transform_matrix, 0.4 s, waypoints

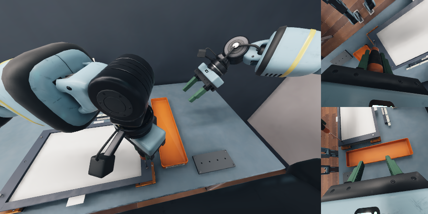R 516 -195 214, 1 64 -77, 100 0 1, 62. L 314 10 200, 1 0 -100, 74 68 1, 29. Base. Head -10 45. Camera 182 -14 493, 70 -13 -70, -18 -98 0
right matrix: -0.007 1.000 0.006 0.516 0.765 0.001 0.644 -0.195 0.644 0.010 -0.765 0.214; gripper: 0.062
left matrix: -0.677 0.736 0.008 0.314 0.736 0.677 0.001 0.010 -0.005 0.006 -1.000 0.200; gripper: 0.029
base: 0.000 0.000 0.000
head: -0.178 0.780

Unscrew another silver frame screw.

right matrix: -0.008 1.000 0.007 0.516 0.765 0.001 0.644 -0.195 0.644 0.010 -0.765 0.215
left matrix: -0.081 0.997 0.010 0.311 0.997 0.081 0.004 0.008 0.004 0.010 -1.000 0.194; gripper: 0.000
